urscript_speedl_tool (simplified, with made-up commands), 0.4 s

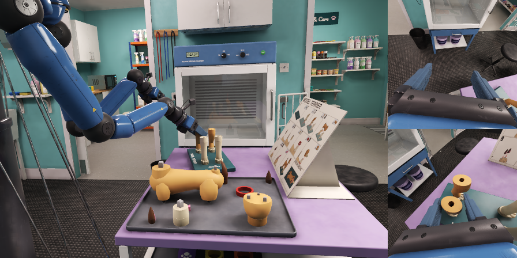R 15 281 1174, 61 64 47, 61 0 -80, 53. L -185 165 1370, 35 65 68, 88 0 -47, 94. Base. Camera 393, -1 22 98, 100 4 0

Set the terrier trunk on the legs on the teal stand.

right: speedl(in_tool([0.025, 0.035, -0.130, -0.05, 0.00, 0.04]), a=5)
right: rq_move(111)
left: speedl(in_tool([-0.042, 0.053, -0.035, -0.07, -0.01, 0.02]), a=5)
left: rq_move(0)
set_base([0.000, 0.000, 0.000])
